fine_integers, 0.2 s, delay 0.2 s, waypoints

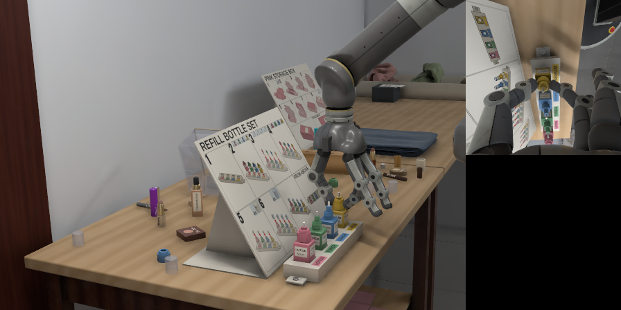R 382 271 93, 0 0 -100, -99 14 0, 20, tips 0 -23 175, 30 99 175, 0 21 178, -30 101 174. Base. Camera -64 1630 543, 45 -86 -24, -89 -46 -3
38247,27140,9285,20573,-23716,-47,2042,0,-2307,17492,3034,9927,17489,0,2066,17753,-3034,10146,17428,0,0,0

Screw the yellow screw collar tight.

38260,27222,9354,20502,-23813,-56,2410,0,-2550,17500,3034,9904,17503,0,2315,17788,-3034,10151,17379,2,2,-1
